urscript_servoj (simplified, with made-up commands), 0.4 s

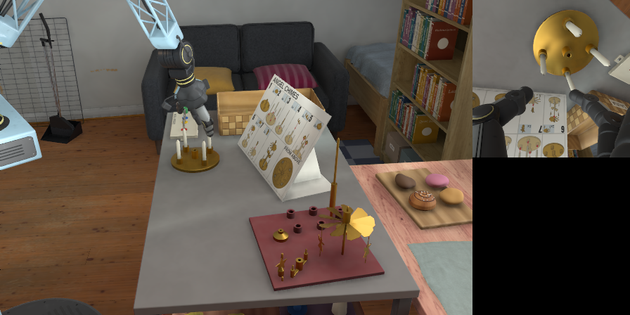R joints 24 36 20 119 -37 10 -54, 708 -62 157, 32 5 -94, 16 98 10, 58, tips 0 -42 176, 30 124 157, 0 40 178, -30 124 157. Torso joints 588. Camera -63 -1254 798, 53 70 -48, 79 -61 -2
servoj([0.4157, 0.6352, 0.3429, 2.0771, -0.6458, 0.1680, -0.9368])
rq_move(157)
set_thumb([0.000, -0.042, 0.176])
set_index([0.030, 0.124, 0.157])
set_middle([0.000, 0.040, 0.178])
set_ring([-0.030, 0.124, 0.157])
set_torso([0.588])

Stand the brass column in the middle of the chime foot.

servoj([0.6842, 0.6872, 0.4664, 2.0333, -0.7008, 0.1685, -1.1158])
set_thumb([0.000, -0.041, 0.176])
set_index([0.030, 0.125, 0.157])
set_middle([0.000, 0.040, 0.179])
